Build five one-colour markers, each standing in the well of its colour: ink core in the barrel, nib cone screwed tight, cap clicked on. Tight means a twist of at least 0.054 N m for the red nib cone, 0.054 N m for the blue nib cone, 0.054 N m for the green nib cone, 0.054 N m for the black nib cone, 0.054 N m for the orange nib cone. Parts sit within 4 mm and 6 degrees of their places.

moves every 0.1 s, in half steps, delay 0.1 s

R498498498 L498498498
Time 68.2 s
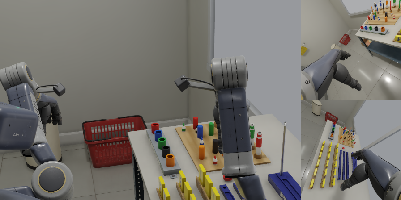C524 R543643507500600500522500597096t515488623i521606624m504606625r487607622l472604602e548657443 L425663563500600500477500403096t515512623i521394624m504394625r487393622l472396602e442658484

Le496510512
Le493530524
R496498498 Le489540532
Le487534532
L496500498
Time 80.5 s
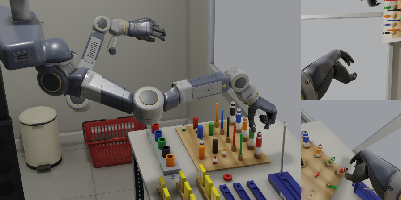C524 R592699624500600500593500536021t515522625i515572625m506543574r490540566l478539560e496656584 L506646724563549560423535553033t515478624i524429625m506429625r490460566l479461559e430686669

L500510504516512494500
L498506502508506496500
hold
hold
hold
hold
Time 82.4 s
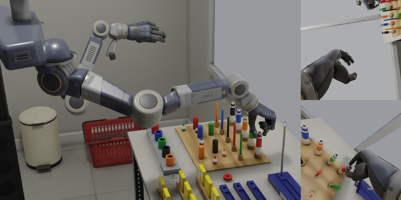C524 R591705624500600500593500536008t515531625i515565626m506543574r490540566l478539560e495659585 L507648725569541559428533561033t515478624i524429625m506429625r490460566l479461559e426692674

Rt500501500i500498500
Rt501505498i501495498r500500499l500500499
Rt501509497i501491497m500500497r500500497l501500497
Rt501512496i501489496
Rm500500497r500500497l501501497
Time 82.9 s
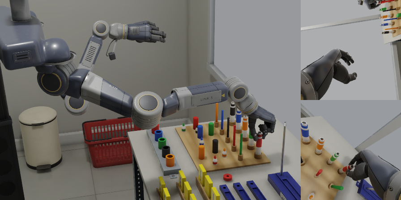C524 R591707624500600500593500536005t515533624i516561625m506544573r490540565l478539559e495660585 L507648725569541559428533561033t515478624i524429625m506429625r490460566l479461559e426692674

Rt501512497i502489497m500500497r500500497l501500497
R496488502m500500497r500500497l501500498
R496464502m500500497r500500497l500500498e506478498
R492436502
R484412506502500500500m500500497r500501497l500500498
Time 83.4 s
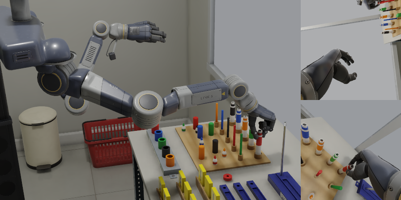C524 R591704624500600500593500536004t515534624i516561626m506544568r490540560l479539554e495658584 L507648725569541559428533561033t515478624i524429625m506429625r490460566l479461559e426692674

R470406513504498502500
R451414521506494504500m500500497l500501498
R433432530508492504500e491490466
R419456538508490504500m500501498r499501499e485504464
R409478543510490506500e481520469
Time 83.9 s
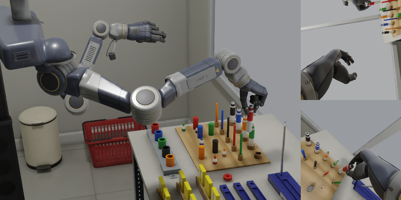C524 R581682629499600504592499540004t515534624i516562626m506544564r490541557l478540552e494653577 L507648725569541559428533561033t515478624i524429625m506429625r490460566l479461559e426692674

R405496545512490506500m500501499r500501499l500501499e477532471
R405508545512488508500
R405516545510488508500
R405518545510490508500r500502499
R407518545512490508500
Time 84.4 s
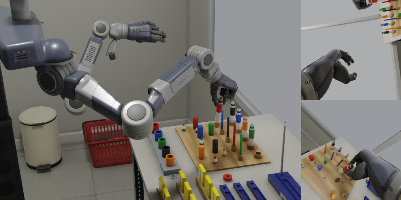C524 R556681641493599514587499549005t515534624i516562626m506545563r490542556l478542551e487661569 L507648725569541559428533561033t515478624i524429625m506429625r490460566l479461559e426692674

R407520545510488508500e476536491
R407520545510488508500e478532495
R407518545510488508500e478536499
R407520545510490508500e478538503
R409522545510490508500
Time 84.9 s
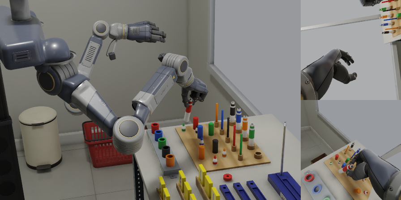C524 R531687654485596523582499557005t515534624i516562626m506545563r490543555l478542551e480672567 L507648725569541559428533561033t515478624i524429625m506429625r490460566l479461559e426692674

R411522543508488508500
R417522538508490506500
R435522530506492506500
R457518521504494504500
R476510511
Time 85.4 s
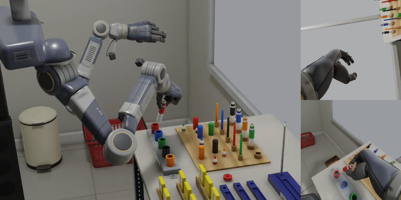C524 R508693665477593529576499564005t515534624i516562626m506545563r490543555l478542551e473683569 L507648725569541559428533561033t515478624i524429625m506429625r490460566l479461559e426692674

R490502504
hold
hold
hold
R498500500
R500504498502500502500
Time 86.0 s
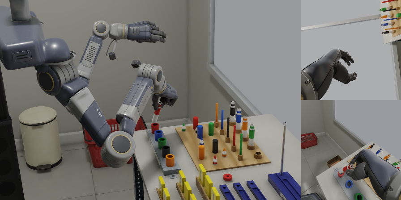C524 R505695666476593529576499565005t515534624i516562626m506545563r490543555l478542551e472685569 L507648725569541559428533561033t515478624i524429625m506429625r490460566l479461559e426692674

R500508496504500504500e490504494
R500508496504500504500e490504492
R500506496
R502504496500500498500
R502502496498500498500
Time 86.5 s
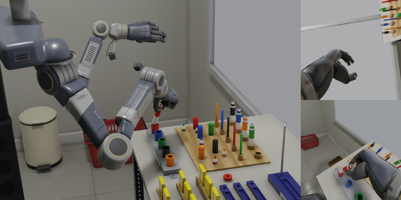C524 R506697665474591532576499565005t515534624i516562626m506545563r490543555l478542551e470686568 L507648725569541559428533561033t515478624i524429625m506429625r490460566l479461559e426692674

R498498500494500496500
R492496506490500490500
R488496510488500488500
R488496512488500488500
R488496510488500488500
